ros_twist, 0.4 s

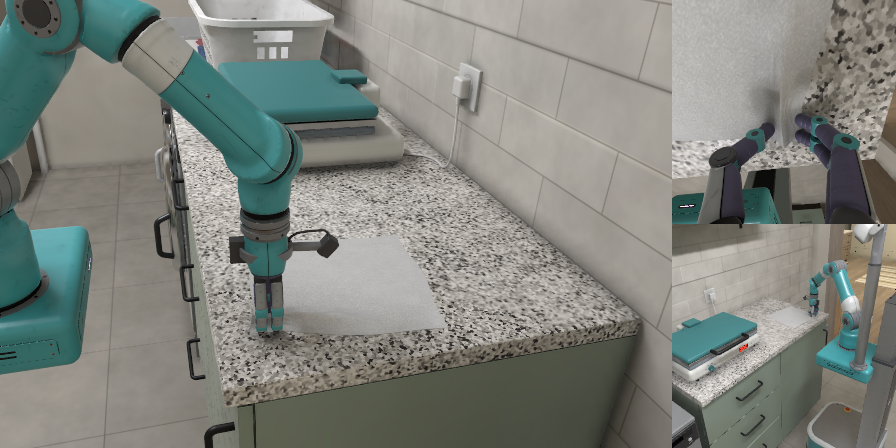R 421 -181 279, 0 0 -100, -10 -99 0, 20, tips 0 -17 122, 10 18 123, -10 18 123. Camera 308 -814 747, 27 85 -46, 96 -28 4

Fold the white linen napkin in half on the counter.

twist: {linear: {x: 0.001, y: 0.011, z: -0.002}, angular: {x: 0.00, y: 0.00, z: 0.00}}
gripper: {position: 0.008}
thumb: {thumb_x: 0.000, thumb_y: 0.014, thumb_z: 0.002}
index: {index_x: 0.000, index_y: -0.012, index_z: 0.002}
middle: {middle_x: 0.000, middle_y: -0.012, middle_z: 0.002}
